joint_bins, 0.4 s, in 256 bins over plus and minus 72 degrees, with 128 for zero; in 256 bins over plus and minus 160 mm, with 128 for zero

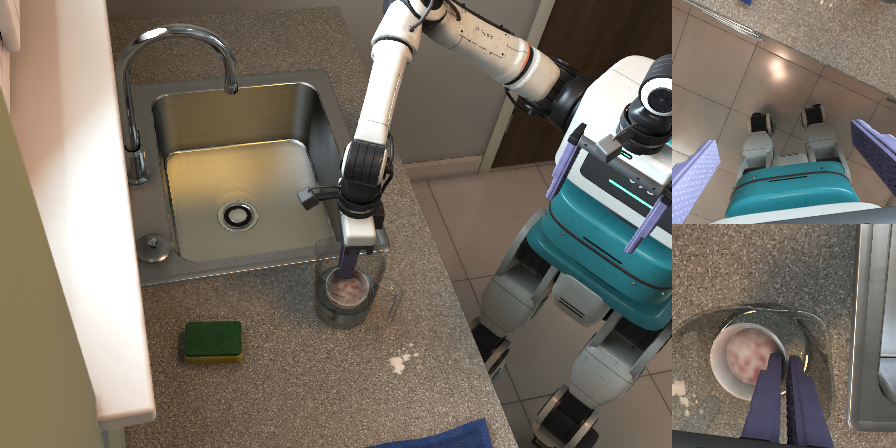R joints -48 137 37 93 -59 68 72, 498 -305 996, 3 4 -100, -67 -74 -5, 6. L joints 144 9 -95 86 -37 98 -102, 305 -16 1247, 0 0 -100, 0 -100 0, 128. Torso joints 375. Camera 1164 131 2101, -51 -36 -78, -68 73 11

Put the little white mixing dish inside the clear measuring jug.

121 129 125 129 125 119 129 0 128 128 128 128 128 128 128 255 128
